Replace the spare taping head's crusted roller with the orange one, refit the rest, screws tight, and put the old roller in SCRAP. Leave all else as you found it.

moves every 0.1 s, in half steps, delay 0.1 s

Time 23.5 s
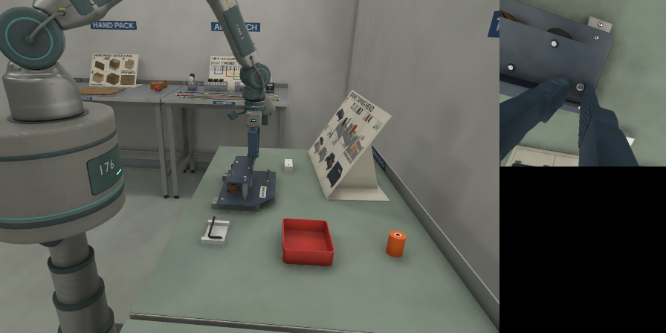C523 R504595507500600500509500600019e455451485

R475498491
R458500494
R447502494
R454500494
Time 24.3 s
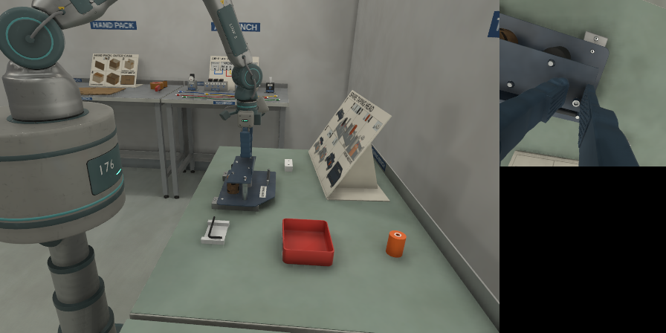C523 R497595508500600500509500600019e453449486

R534494489
R503496485
R475498491
R461500494
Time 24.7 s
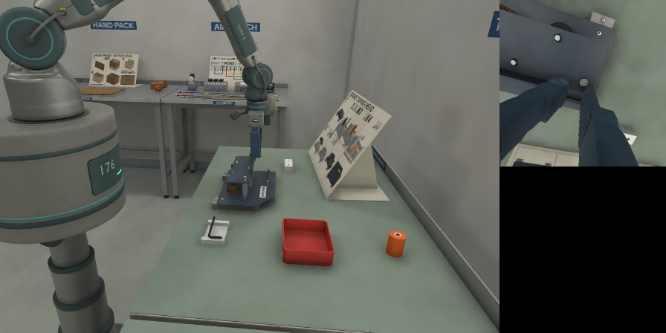C523 R504595507501600501509499600019e455451484

R449502493
R456502495
R476502501
R492500504
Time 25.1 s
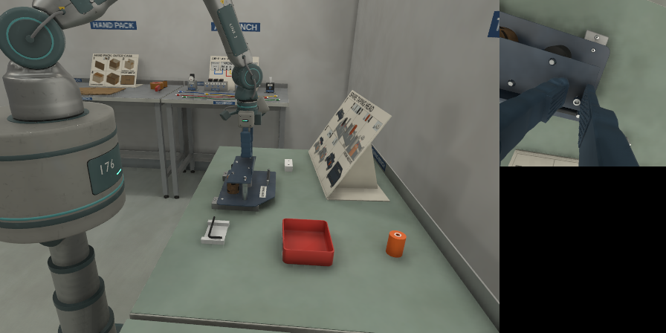C523 R496595507501600501509499600019e453448485

hold
R498498503
hold
hold
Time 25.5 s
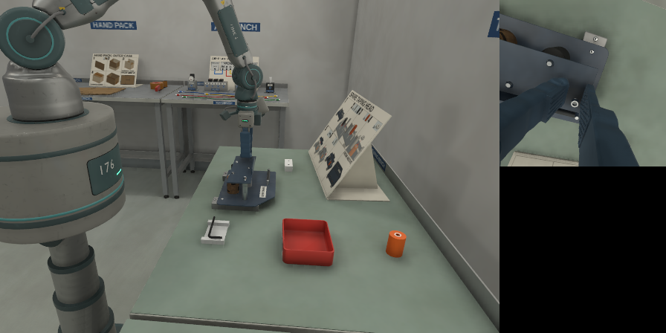C523 R497596508500600500509500600019e453449486

R499474494500502500510
R500454488500508500500
R502456479500530500500
R503476473500552500500
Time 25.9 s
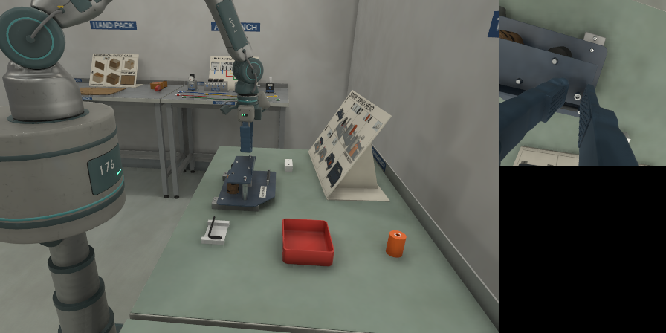C523 R497590507500600500514500599019e451446485

R508486469500564500500
R509490465500566500500
R508490462500566500500
R506490461500566500500
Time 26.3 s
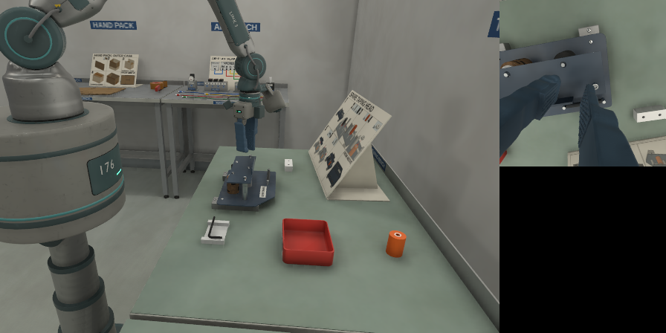C523 R499588500500600500558500582029e451443480

R506492461500566500500
R506492461500566500500
R508490462500566500500
R508490462498566499500
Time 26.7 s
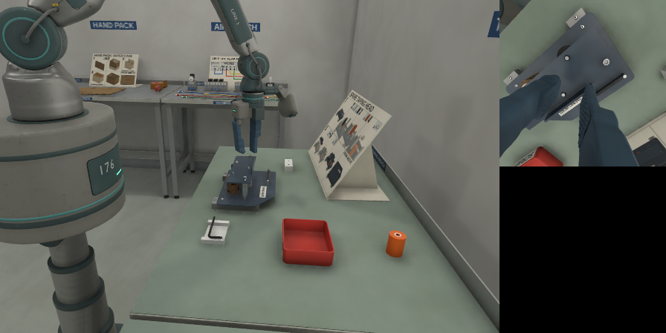C523 R501586492500600501590500544029e452442475

R507492464498562499500
R507492468500556500500
R504494476500544500500
R502494482498530499500
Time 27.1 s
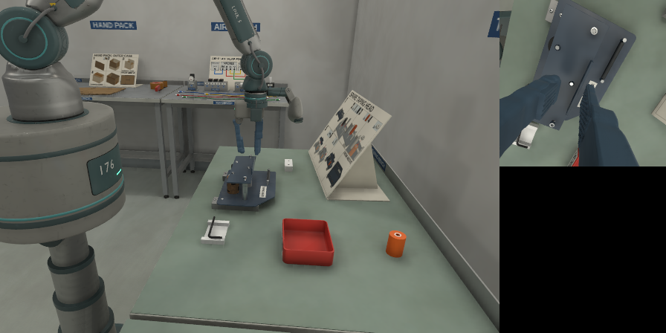C523 R503585485500600500600500500029e453441471

R499496490498514499500
hold
hold
R497524498500500500484
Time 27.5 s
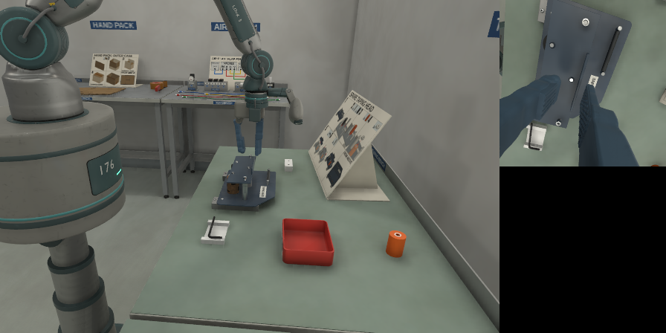C523 R503585484500600500600500491029e453440470

R497550498
R494558498
R494544498
R492522497
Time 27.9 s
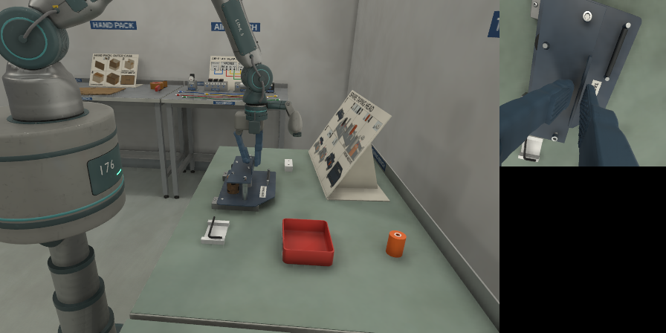C523 R503595484500600500600500490013e457446471

R494504498
hold
R498498499500500500486
hold
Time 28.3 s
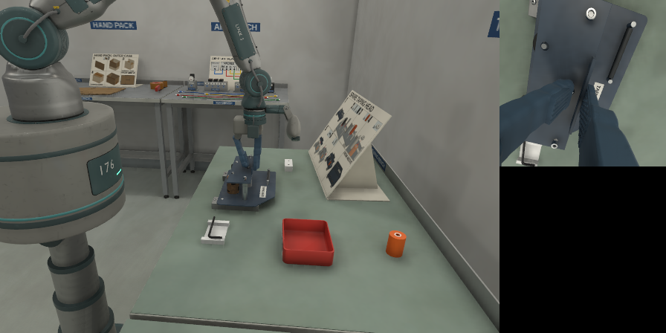C523 R502597484500600500600500490013e458448471

hold
hold
hold
hold
hold
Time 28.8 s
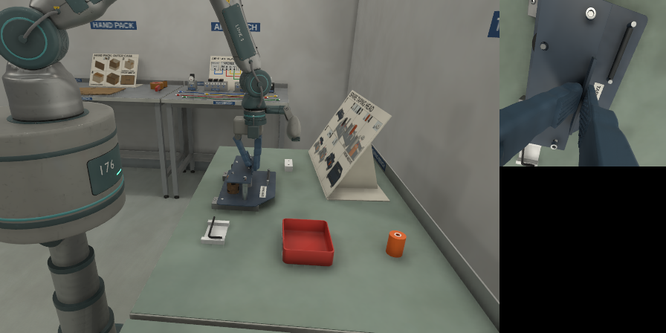C523 R502597484500600499600500491003e458449471

hold
R497494498
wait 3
R498488499
R498482499
R498482499
R497486498
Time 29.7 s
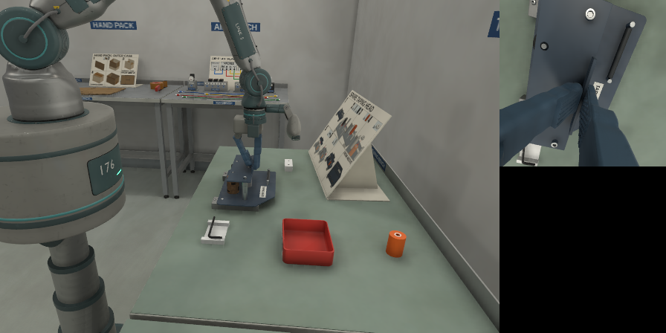C523 R502596484500600500600500490003e458447471

R498488499
R498490499
hold
R497494498
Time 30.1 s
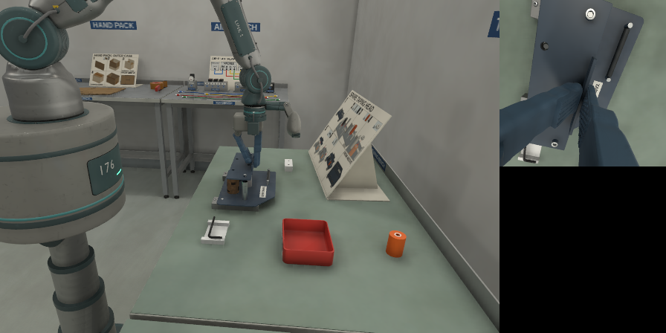C523 R502594484500600500600500490003e457446471

hold
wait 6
R497476512
R498460532
R501462568
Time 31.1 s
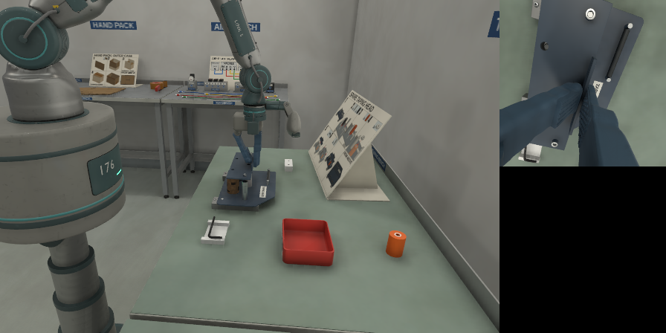C523 R502593485500600500600500490003e456446471

R503478600502498501500
R503490619
R503494622
R503494622502500501500
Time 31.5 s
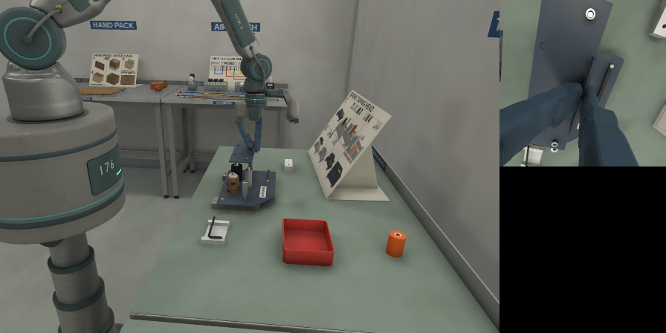C523 R503588504500600499600500491003e453446482

R502494621
R503494622
R503498619
R502518609
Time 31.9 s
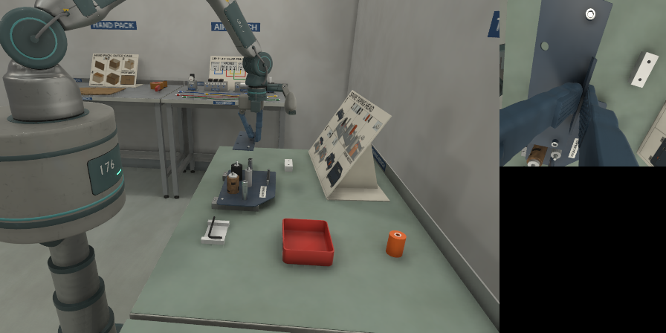C523 R505588534500600499600500491003e450456499

R502544592
R500578558
R500598526
R498592506
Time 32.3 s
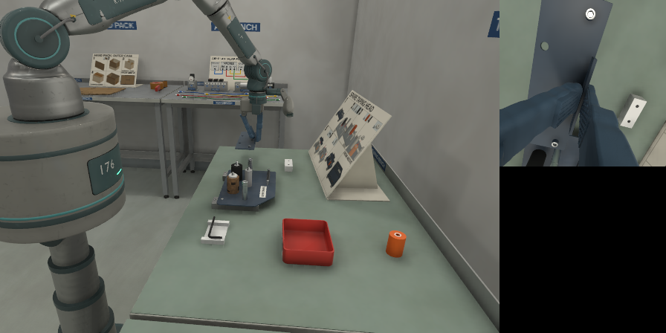C523 R505598551500600499600500491003e451468507

R499568502
R497542501
R497528498501500498514
R497512498500500500508
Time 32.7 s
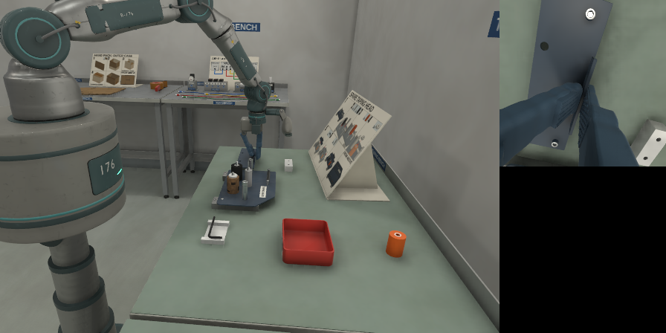C523 R505615552500600500600500491003e454482510

hold
hold
hold
hold
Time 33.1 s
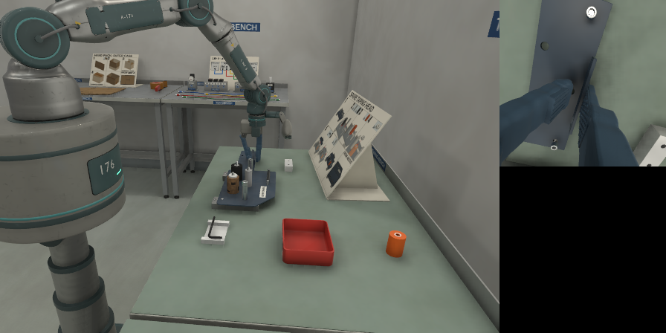C523 R505617552500600500600500491014e454483511

hold
hold
R499476497
R501448496500498500532
R498416484501482498500
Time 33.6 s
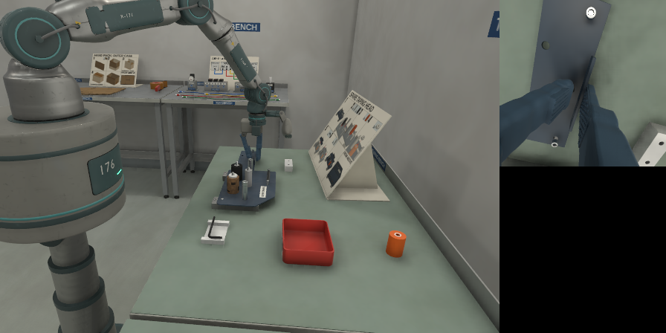C523 R506614552500600500600500491014e454482510

R492398473500464500500
R489388459500452500500
R485392447500444500500
R480416422499438502500
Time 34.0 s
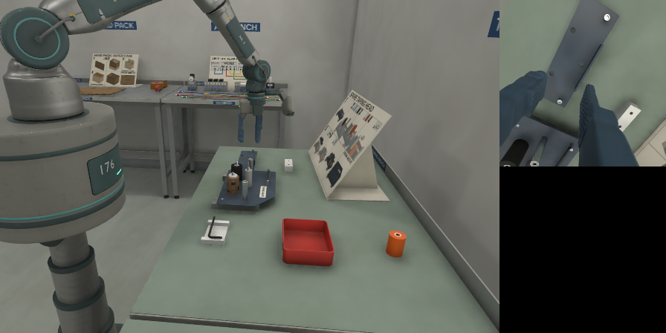C523 R504593546501600500598499519046e450464505

R473446399499434502500
R472474383499438502500
R469490379497442501500
R466496377497442501500
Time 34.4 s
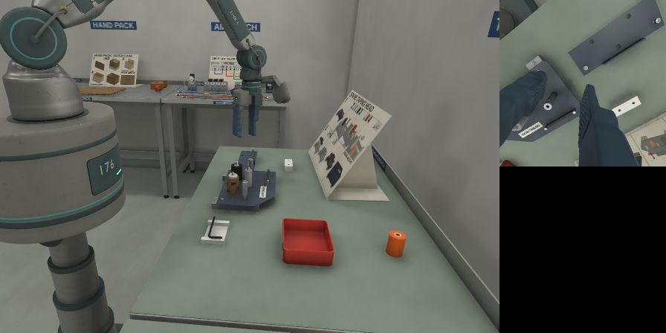C523 R499583524500600501579499561046e447447493

R466498377499442502500
R466498377499444502500
R468500378498444499500
R470508386498444499500
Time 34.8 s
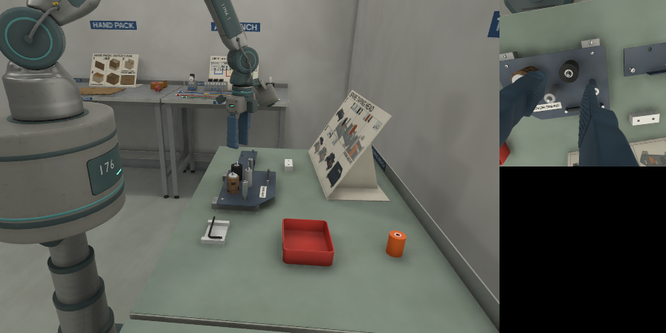C523 R492584498500600501546499589046e447438480

R472520400497446501500
R481530430497458501500
R488532461499472502500
R494520484
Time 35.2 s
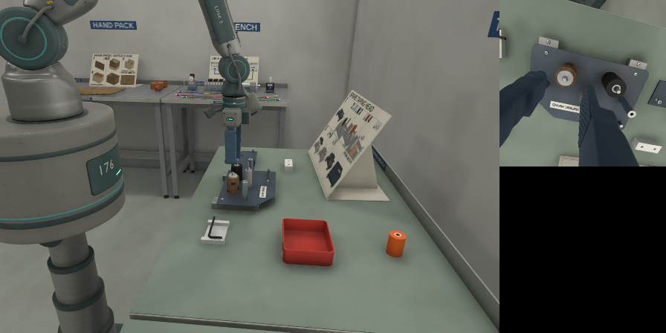C523 R488589480500600501512499599046e449437470

R496506495498496499500
R498498499498500499500
hold
hold
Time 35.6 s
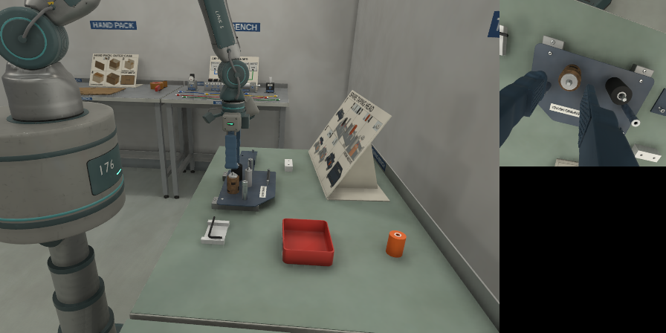C523 R487590479500600500509500600046e451438469

R497518498
R497540498
R497554498
R499554497
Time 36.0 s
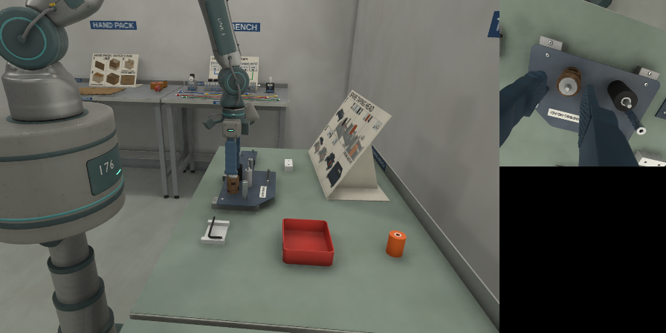C523 R487596479500600500509500600046e454442470

R497544493
R496528492
R497510493
hold
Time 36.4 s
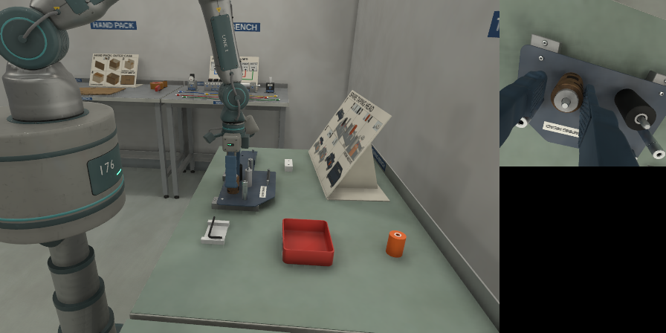C523 R487605478500600500509500600046e459450471

hold
R497498498500500500482
hold
hold
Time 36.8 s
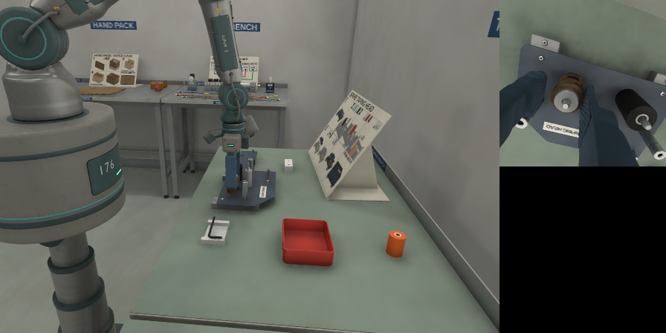C523 R487605478500600500509500600045e460450471

hold
hold
hold
R498472499
R498446499500500500490
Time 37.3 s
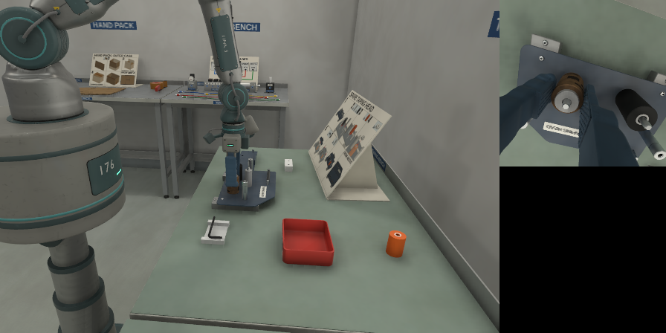C523 R487605478500600500509500600035e460450471

R497428498
R499424494
R507432478
R515446455
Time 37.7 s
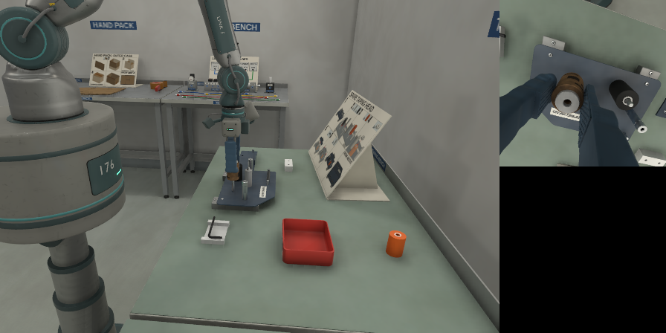C523 R487592478500600500509500600034e452439468

R532468418
R539494397
R540522392
R537546400
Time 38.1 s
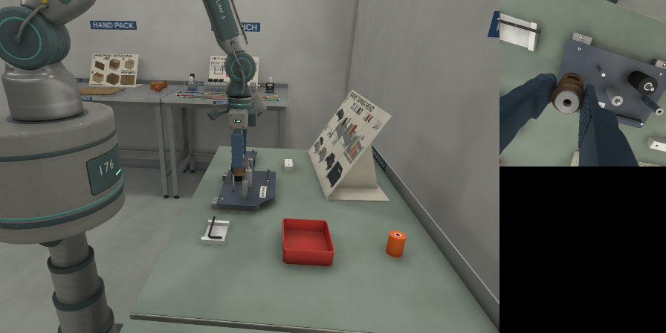C523 R493585463500600501509499600034e451436457

R528570421
R520580444
R511570464
R507548478
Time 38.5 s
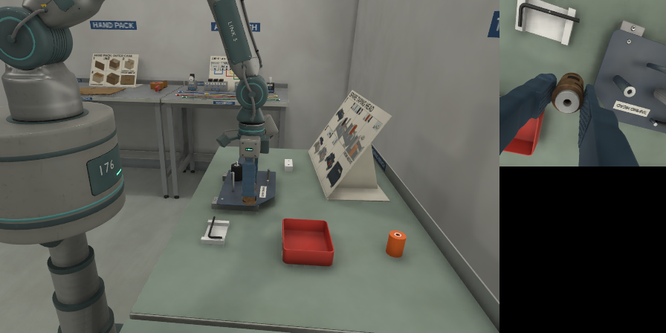C523 R500599446499600501509499600034e461448446

R502522489
hold
hold
hold
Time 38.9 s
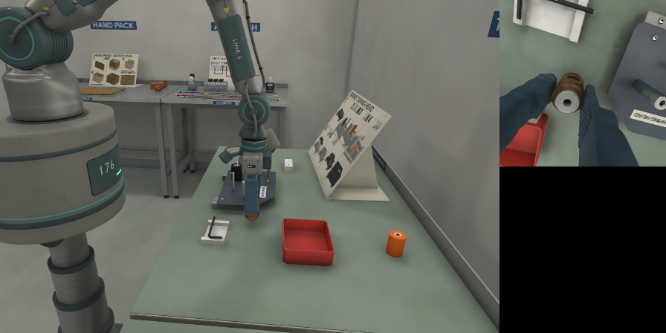C523 R501606443500600500509500600034e465453444

hold
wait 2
R499498502
hold
hold
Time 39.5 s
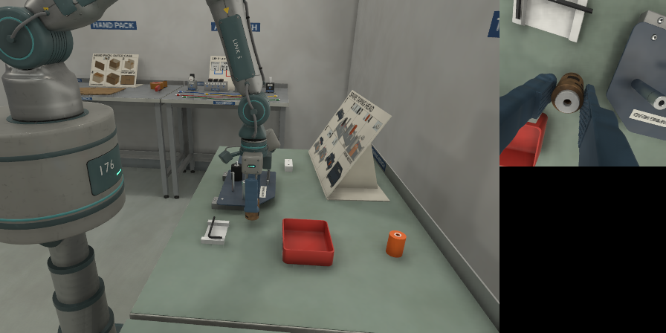C523 R502606443500600500509500600034e465453444

hold
R498514499
R498528499
R498528499
R497518501500500500514
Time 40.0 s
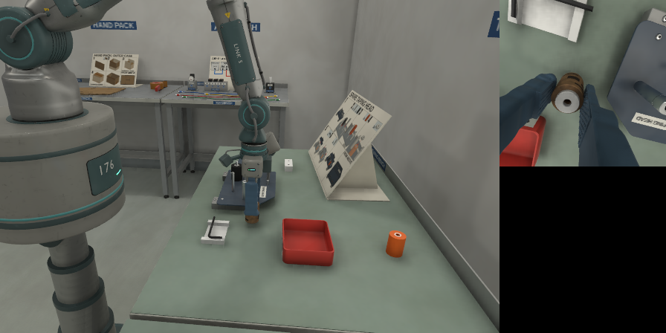C523 R502609443500600500509500600034e466456444

R496508499500500500511
hold
hold
hold
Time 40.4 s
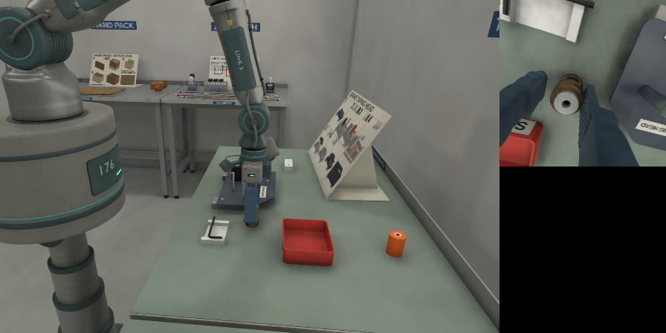C523 R501612443500600500509500600045e468458444

hold
R499474502
R502448504
R514422500499502494500
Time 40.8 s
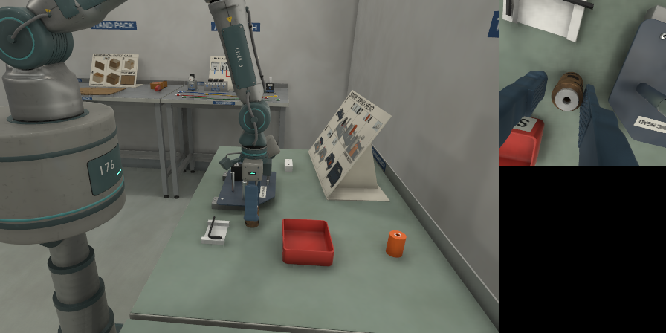C523 R502608443500600500509500600045e467457444

R533412490498502489500
R570438474497502486500
R602476462498504484500
R620498457497504483500
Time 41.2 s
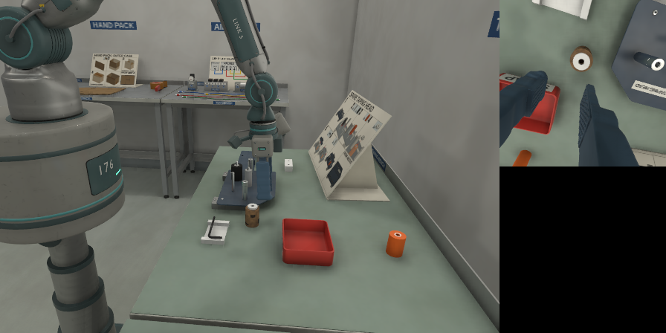C523 R513594440508600498511501599045e460446444

R621498455496504481500
R617496457496504481500
R617496457497504479500
R620498457497502479500
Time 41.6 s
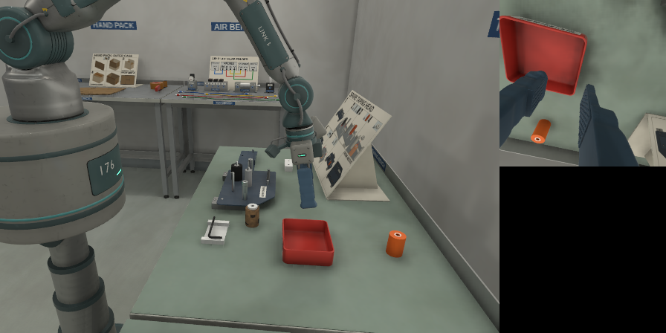C523 R539594431520598496514501599045e466455440

R620498457497502479500
R620496457497504479500
R617496457497504479500
R613496460496502481500
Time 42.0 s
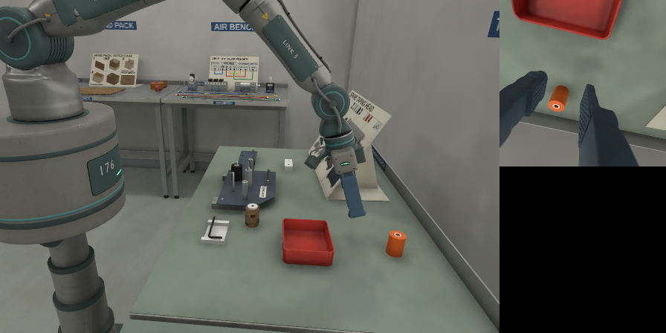C523 R565594421533594494517501599045e471468436

R604498463498502482500
R575506473498502484500
R545514482499502487500
R519510493
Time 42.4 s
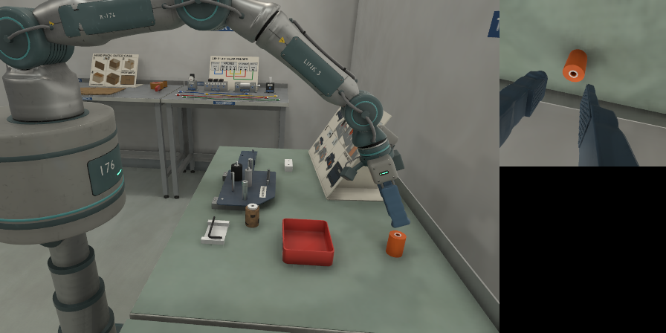C523 R584596415542590492518500598045e476486433

hold
hold
R497498501
R497502501
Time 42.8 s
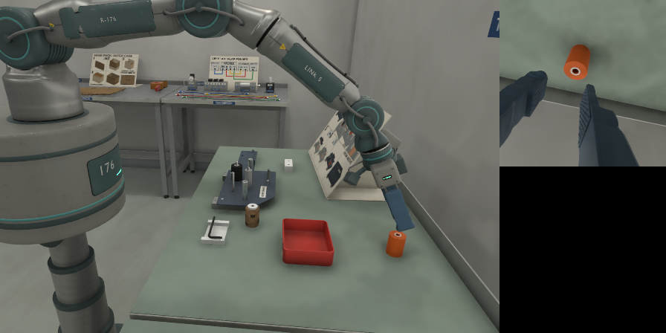C523 R586597414544589492518500598045e476489432

R501518503
R501538506
R499554504
R499556502
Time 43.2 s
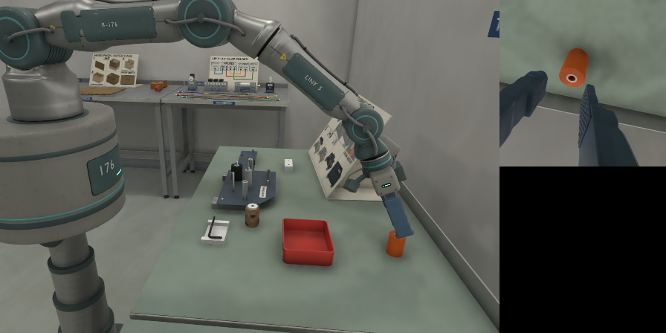C523 R587603415544589492518500598045e477494432

R497544498
R494526494
R495510497
R496500499
